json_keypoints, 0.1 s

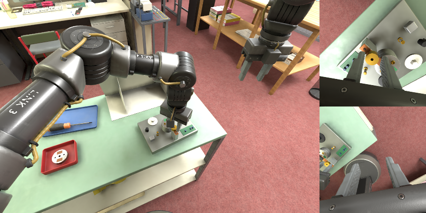R 556 -290 322, 0 0 -100, 0 -100 0, 50. L 493 -45 106, 0 0 -100, 48 88 0, 31. Base. Camera 128 2 650, 65 2 -76, 3 -100 0
{"right": {"points": [556.4, -290.2, 442.0, 556.4, -255.2, 322.0, 556.3, -325.0, 322.0]}, "left": {"points": [492.9, -44.8, 225.9, 505.2, -22.5, 105.9, 480.9, -67.0, 105.9]}, "base": [0.0, 0.0, 0.000]}

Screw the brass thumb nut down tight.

{"right": {"points": [556.3, -290.0, 441.4, 556.3, -255.1, 321.4, 556.1, -324.8, 321.4]}, "left": {"points": [492.5, -45.0, 219.8, 497.0, -35.9, 99.8, 488.2, -53.9, 99.8]}}
